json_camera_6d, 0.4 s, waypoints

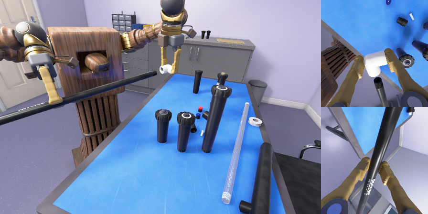R -285 -17 433, 41 90 -11, 39 -28 -88, 20. L 35 -151 605, -1 80 61, 61 48 -62, 42. Camera 418, 4 -86 -50
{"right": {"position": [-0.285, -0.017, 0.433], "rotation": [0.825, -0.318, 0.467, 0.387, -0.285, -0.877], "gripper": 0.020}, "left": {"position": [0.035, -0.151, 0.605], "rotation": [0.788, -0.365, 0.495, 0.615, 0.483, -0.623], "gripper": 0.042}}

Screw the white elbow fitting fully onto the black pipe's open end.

{"right": {"position": [-0.285, -0.018, 0.433], "rotation": [0.825, -0.318, 0.467, 0.387, -0.286, -0.877], "gripper": 0.000}, "left": {"position": [0.012, -0.147, 0.601], "rotation": [0.655, -0.434, 0.619, 0.756, 0.399, -0.520], "gripper": 0.033}}
